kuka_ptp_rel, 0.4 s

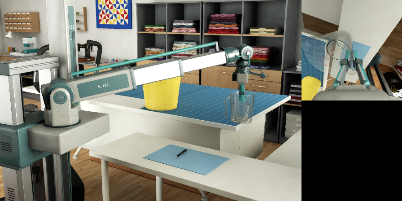R joints -41 100 199 193 4 -98 30, 679 569 347, -1 7 -100, 20 -98 -7, 5. Torso joints 715. Base. Camera 1120 -1188 747, -46 86 -22, 88 47 -1

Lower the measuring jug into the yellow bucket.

PTP_REL {A1 -5.78, A2 3.12, A3 -6.0, A4 -5.9, A5 0.01, A6 -2.72, A7 5.51}
GRIP(0.3)
